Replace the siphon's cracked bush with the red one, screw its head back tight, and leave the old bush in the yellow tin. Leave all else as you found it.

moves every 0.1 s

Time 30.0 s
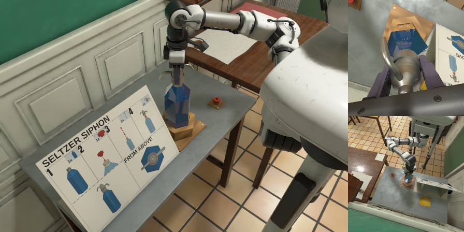C546 R501652441499600500495500400045e586618454

hold
hold
R500500500501500499518
hold
hold
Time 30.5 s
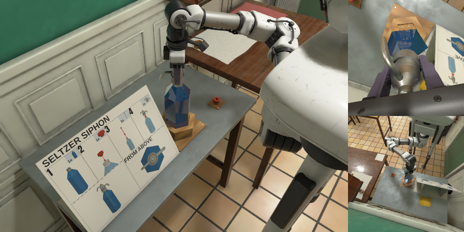C546 R501652441500600500497500400050e586618454

hold
hold
R500500500500500500500
R500499500
R500492500
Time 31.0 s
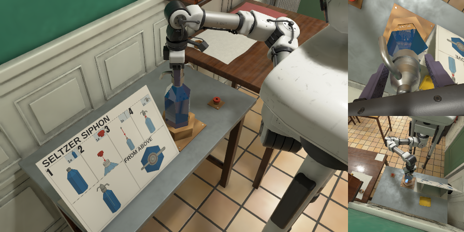C546 R501652441500600500497500400063e586618454

R500483500e499487497
R500468500500502500500
R500459500500506500500
R500465500500520500500
